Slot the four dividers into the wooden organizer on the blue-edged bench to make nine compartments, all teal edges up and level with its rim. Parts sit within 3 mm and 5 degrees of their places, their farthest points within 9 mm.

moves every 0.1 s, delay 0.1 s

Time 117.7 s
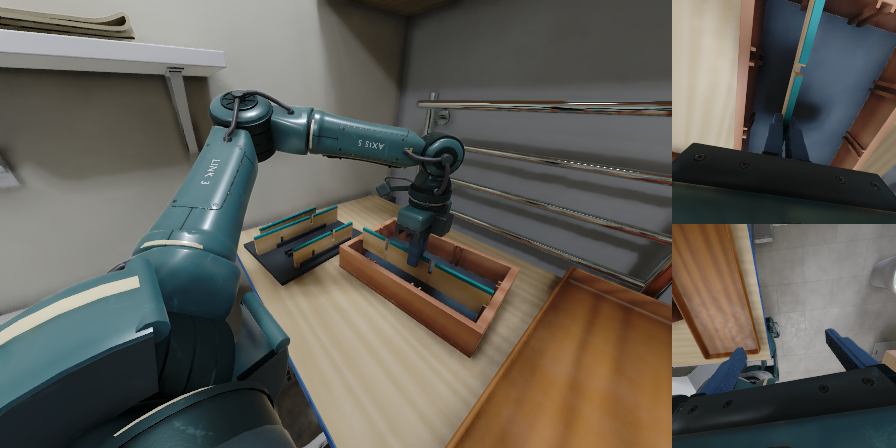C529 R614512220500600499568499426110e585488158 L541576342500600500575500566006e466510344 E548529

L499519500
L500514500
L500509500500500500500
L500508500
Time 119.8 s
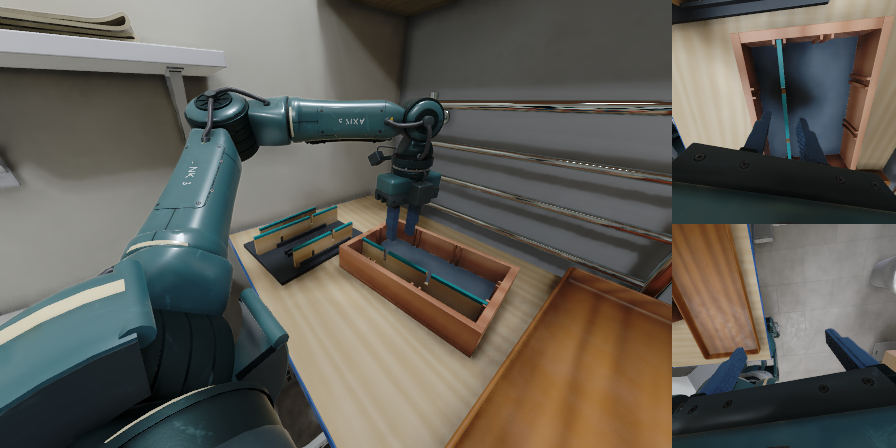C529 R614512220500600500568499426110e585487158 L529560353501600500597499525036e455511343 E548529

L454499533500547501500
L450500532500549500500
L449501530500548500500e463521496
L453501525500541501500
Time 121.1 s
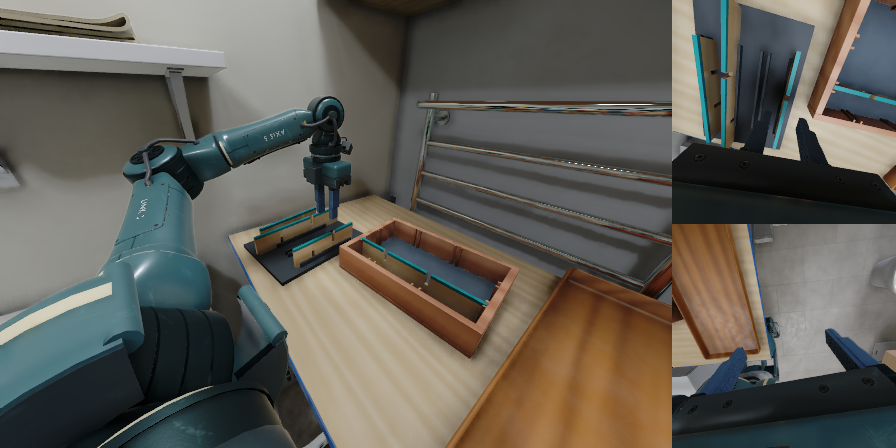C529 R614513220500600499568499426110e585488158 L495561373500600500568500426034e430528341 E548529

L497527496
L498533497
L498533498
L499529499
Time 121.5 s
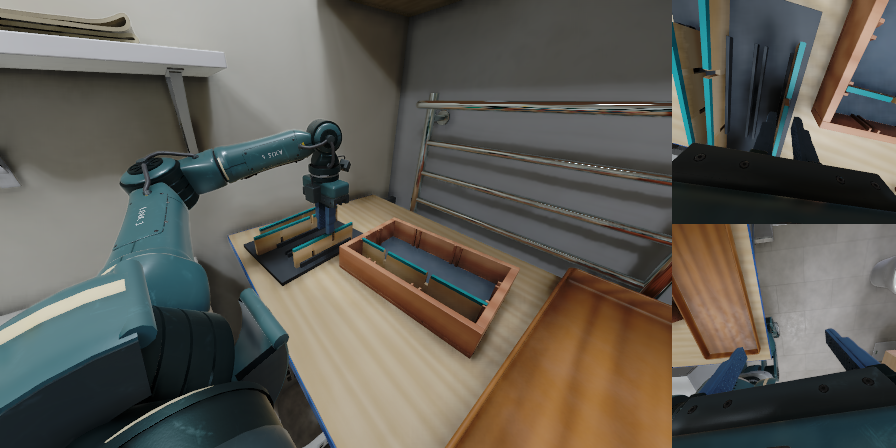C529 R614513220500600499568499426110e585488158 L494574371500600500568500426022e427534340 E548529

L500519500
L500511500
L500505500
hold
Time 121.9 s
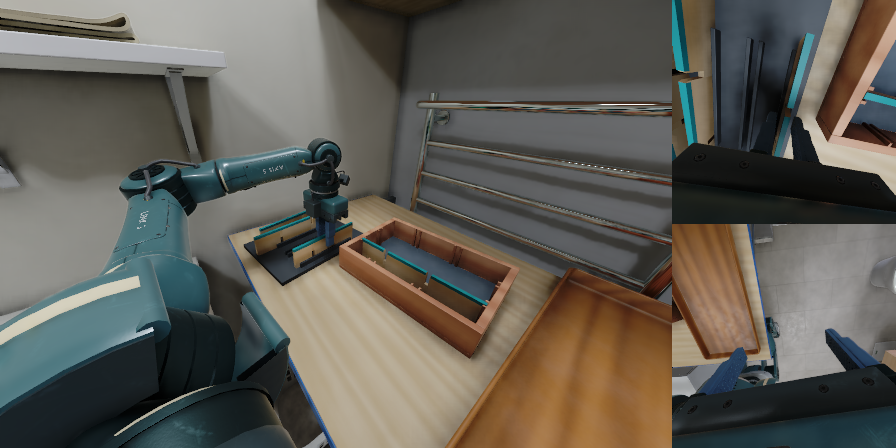C529 R614513220500600499568499426110e585488158 L494580371500600500568500426022e426536340 E548529

hold
L500500500500500500478
hold
hold
hold
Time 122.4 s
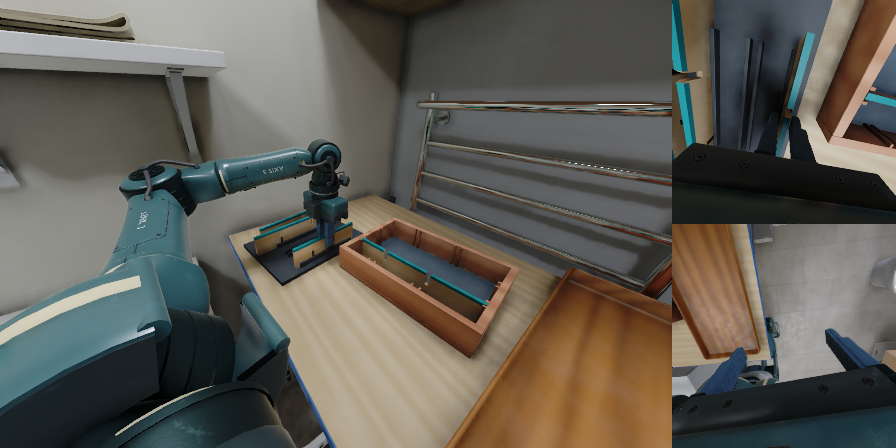C529 R614513220500600499568499426110e585488158 L494580371500600500568500426007e426536340 E548529

hold
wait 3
L500493500
L500484500
L501471500
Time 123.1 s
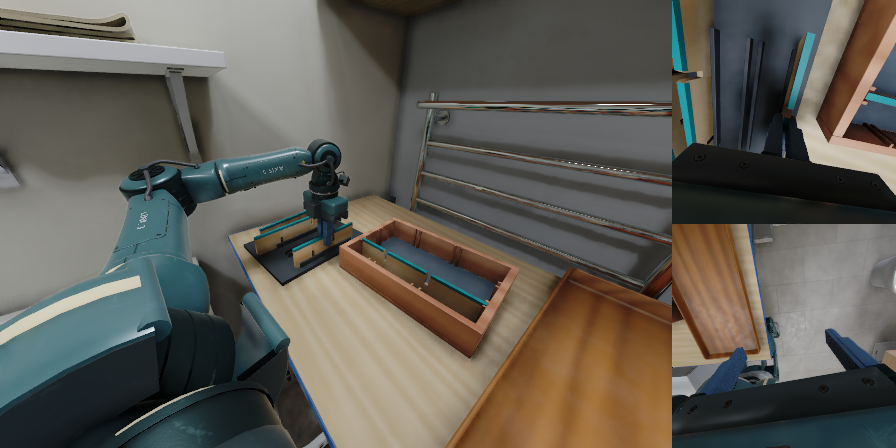C529 R614513220500600499568499426110e585488158 L494578371500600500568500426006e426535340 E548529

L503463500e507484501
L511464498
L521471496
L537483492
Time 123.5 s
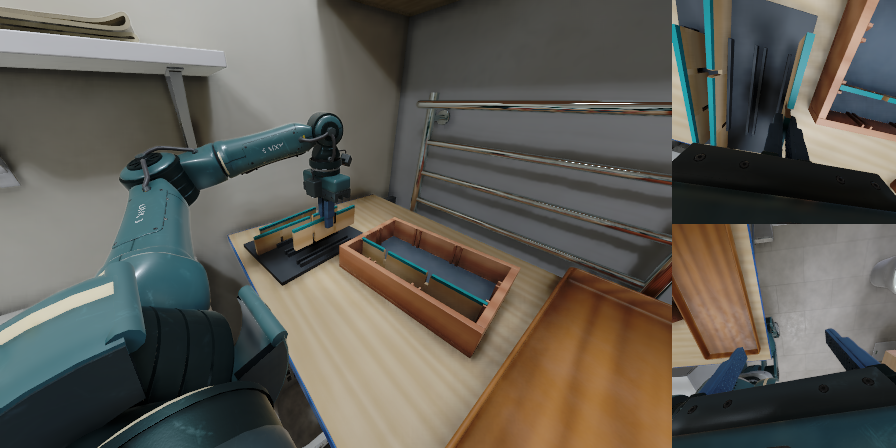C529 R614512220500600499568499426110e585487158 L497564371500600500568500426006e431527341 E548529

L549493489500501500500
L557498488
L561500487e550477506
L556502488e548481503
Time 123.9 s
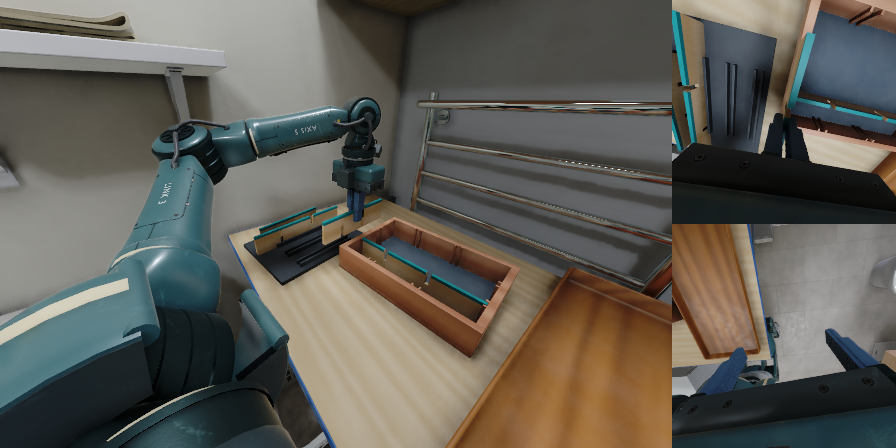C529 R614512220500600499568499426110e585488158 L518561366500600500567500426006e450517345 E548529

L548503490
L534503493
L520502496
L509501498
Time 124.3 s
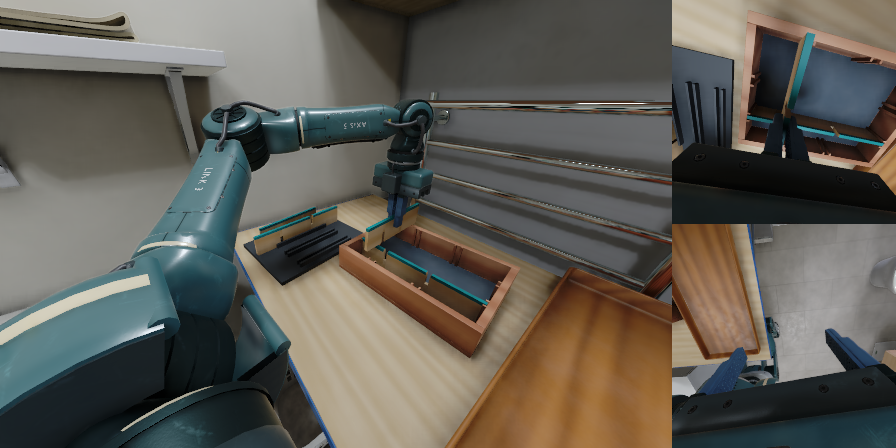C529 R614512220500600499568499426110e585487158 L536562362500600500567500426006e463514345 E548529

hold
hold
hold
L500502500
L500506500
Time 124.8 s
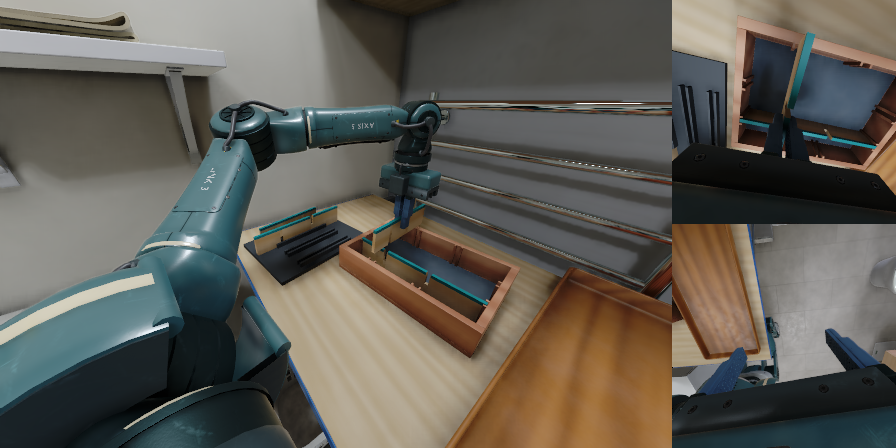C529 R614512220500600499568499426110e585488158 L537562362500600500567500426006e464514345 E548529

L499509500
L499510500
L500510500
L500509500
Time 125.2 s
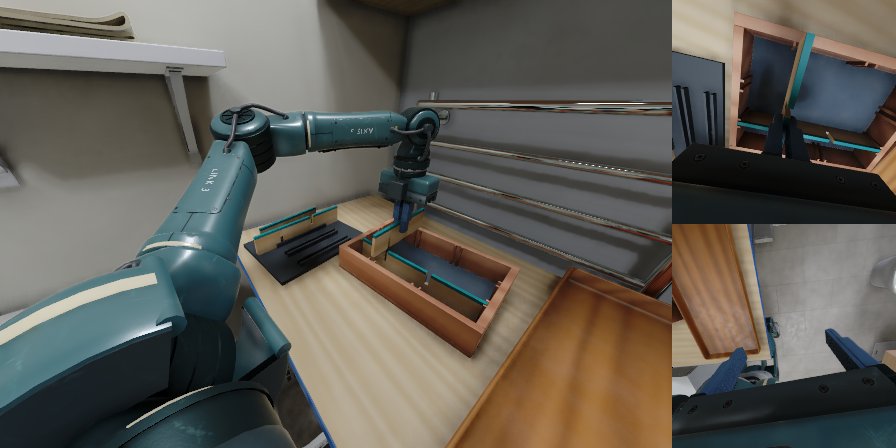C529 R614512220500600499568499426110e585488158 L537566362500600500567500426006e464515346 E548529

L500509500
L500510500
L500515500
L500521500
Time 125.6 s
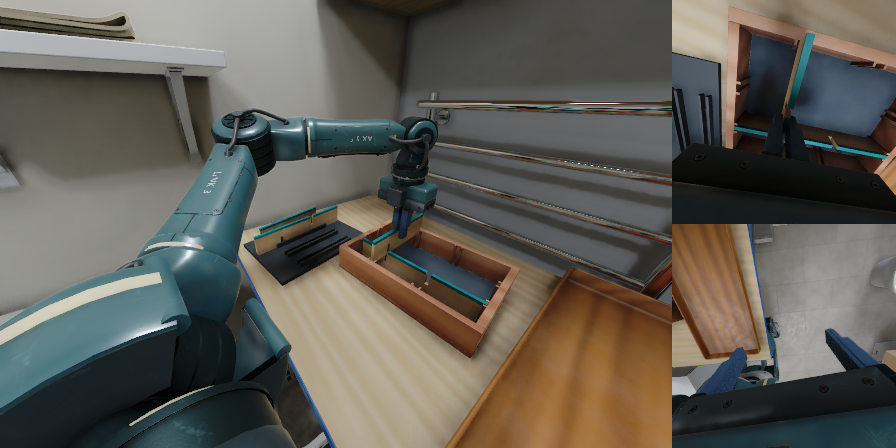C529 R614512220500600500568499426110e585488158 L537570362500600500567500426006e463517347 E548529

L500524500
L500524500
L500520500
L500515500
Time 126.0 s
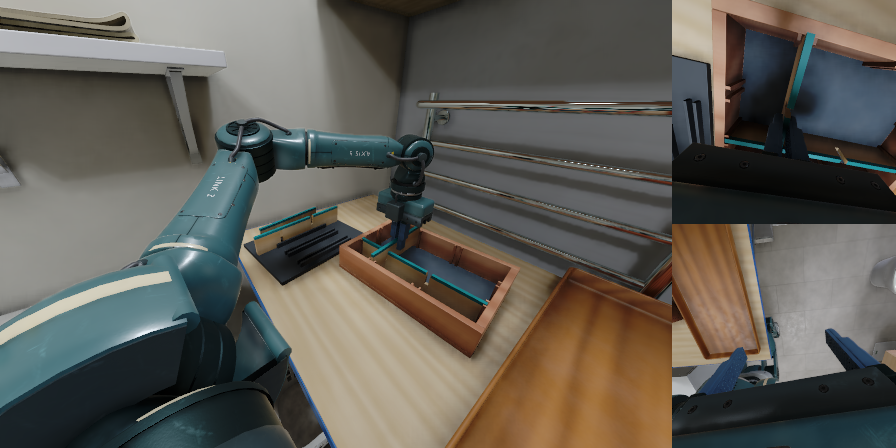C529 R614512220500600499568499426110e585488158 L537579362500600500567500426006e463520348 E548529

L500510500
L500508500
hold
hold
L500504500499500500510
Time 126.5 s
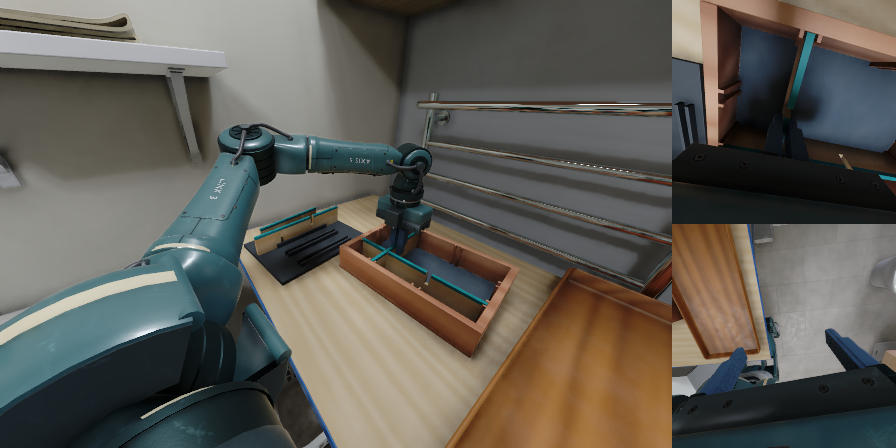C529 R614512220500600500568499426110e585488158 L538580362500600500567500426006e464521348 E548529

L500501500499500500512
L500498500500500500500
L500495500
L500491500e500493498
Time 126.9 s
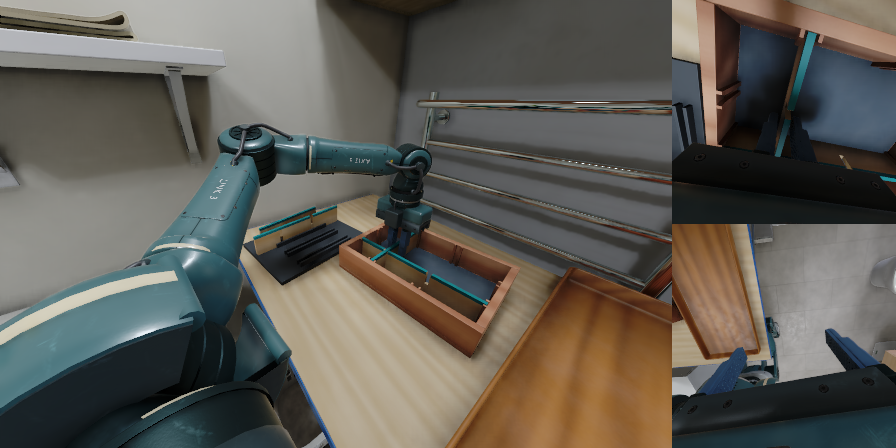C529 R614512220500600499568499426110e585487158 L537580362500600500567500426018e463521348 E548529

L500483501500500500518
L496470502
L491461504
L478462510
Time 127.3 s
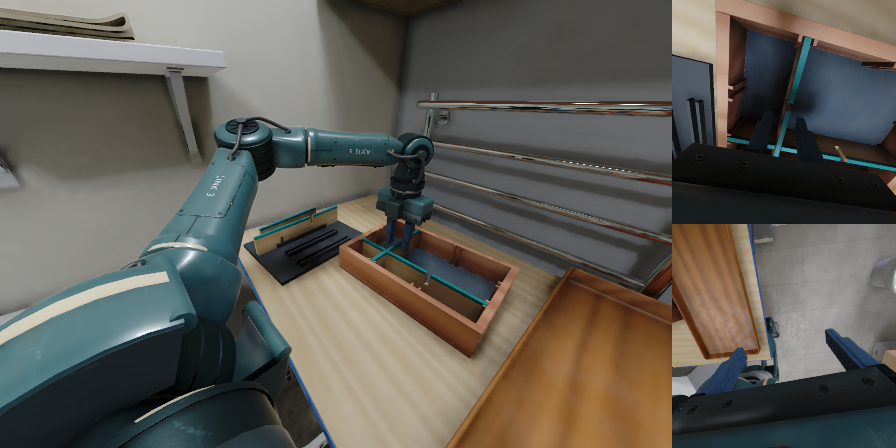C529 R614512220500600499568499426110e585488158 L536571362500600500567500426036e462517346 E548529

L465470517
L452483523
L444492527e458510495
L440498528
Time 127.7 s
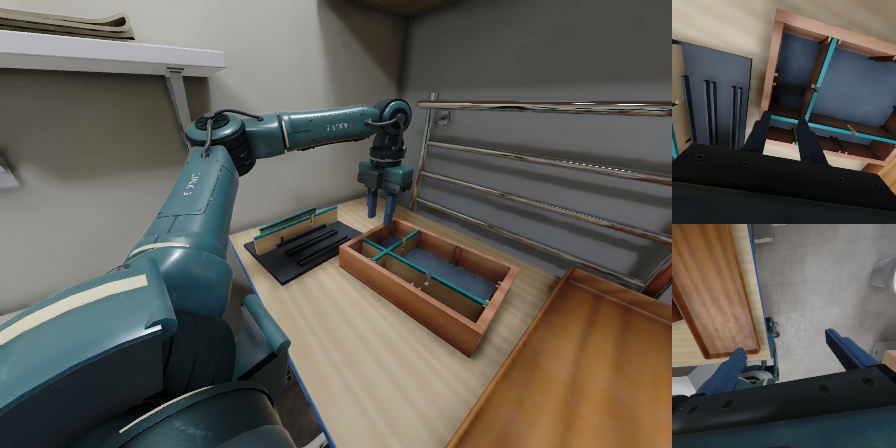C529 R614512220500600499568499426110e585488158 L520560370500600500567499426036e447519345 E548529

L439500529
L439501529
L441500528
L446500526
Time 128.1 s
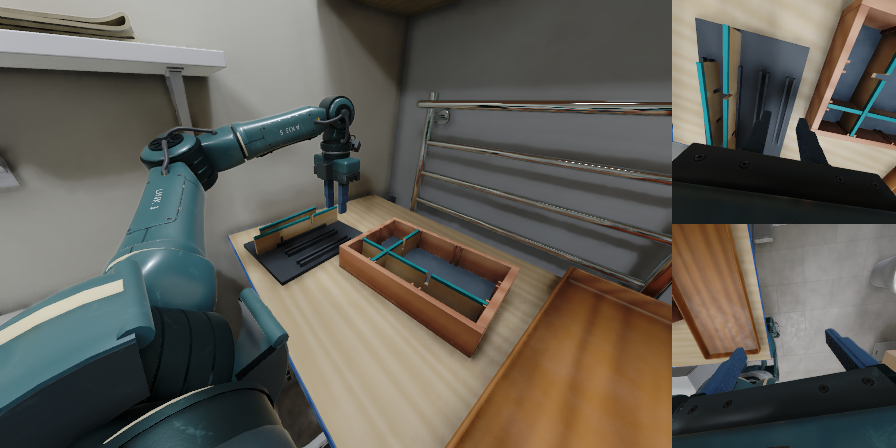C529 R614512220500600500568499426110e585488158 L494560382501600500567499426036e432527342 E548529

L453500522501499501500
L466500516
L481500510
L492500505
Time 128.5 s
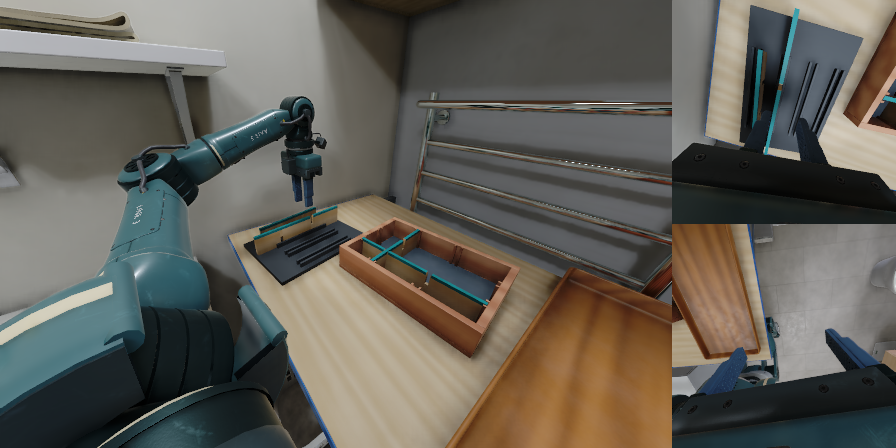C529 R614512220500600499568499426110e585488158 L477560391500600500568500426036e427531340 E548529

L497500501
L499500500500500500500
hold
L501501500500500500486
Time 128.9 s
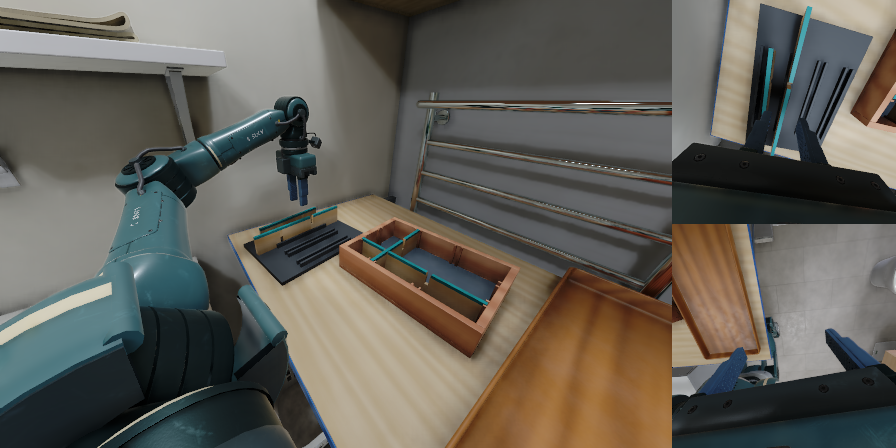C529 R614512220500600499568499426110e585488158 L475560391500600500567500426036e427532340 E548529

L501506500
L500511500
L500518500
L500522500
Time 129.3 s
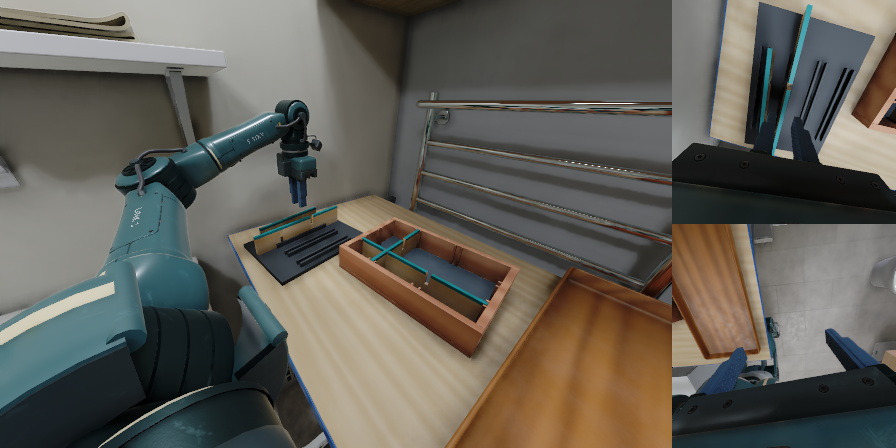C529 R614512220500600499568499426110e585488158 L475563391500600500568500426022e426533340 E548529

L500523500
L500522500
L500521500
L500519499
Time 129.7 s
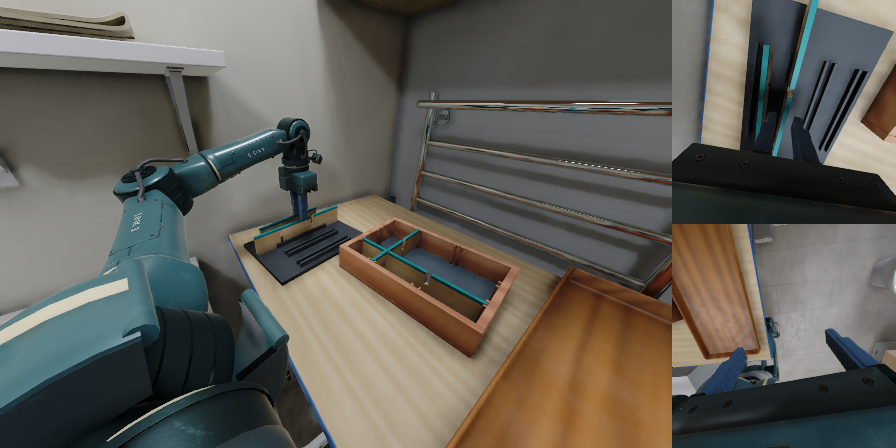C529 R614512220500600499568499426110e585488158 L475573391500600500568500426022e424537339 E548529

L500516499
L500513500
hold
L500502500
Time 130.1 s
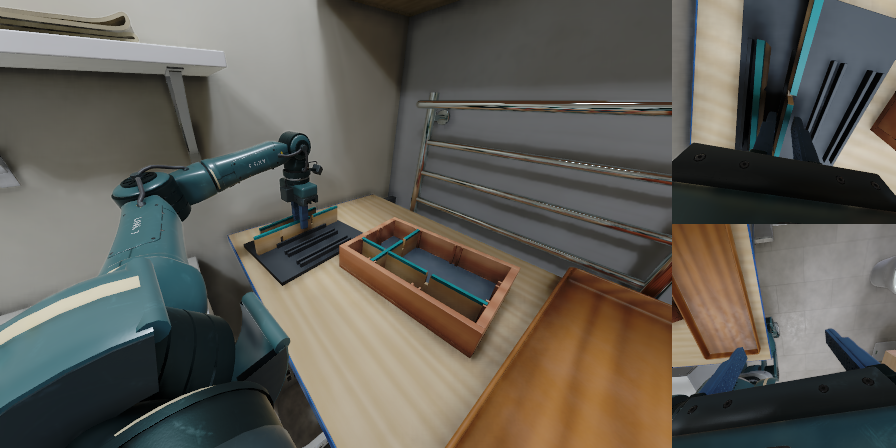C529 R614512220500600499568499426110e585488158 L475580391500600500568500426022e423538339 E548529

hold
L500500500500500500478
hold
hold
